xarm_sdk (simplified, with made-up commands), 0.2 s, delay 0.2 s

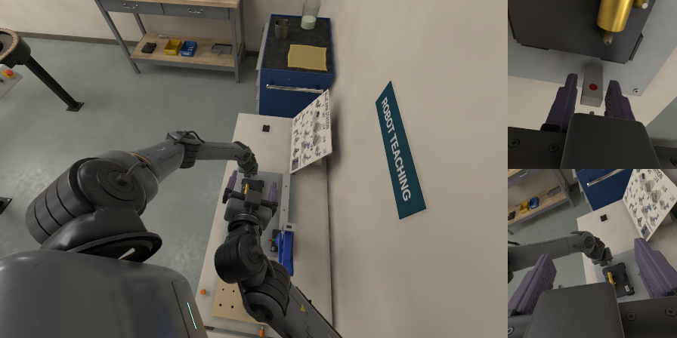R 297 251 1305, 53 73 -42, 73 -65 -20, 94. L 419 521 802, 15 20 -97, -80 60 0, 35. Base. Head 61 61. Camera 191 57 1783, 23 42 -88, 88 -48 0
right.set_servo_cartesian([297.0, 251.4, 1304.9, -155.0, -62.1, 26.1])
right.set_gripper_position(850)
left.set_servo_cartesian([418.7, 521.1, 801.8, -179.9, 14.8, -126.6])
left.set_gripper_position(315)
base.move(0.0, 0.0, 0.0)
head.move(61.2, 61.3)

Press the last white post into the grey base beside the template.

right.set_servo_cartesian([296.8, 251.4, 1304.9, -155.0, -62.1, 26.1])
left.set_servo_cartesian([416.8, 517.5, 813.8, -179.9, 14.9, -126.6])
left.set_gripper_position(326)
base.move(0.1, 0.0, 0.0)
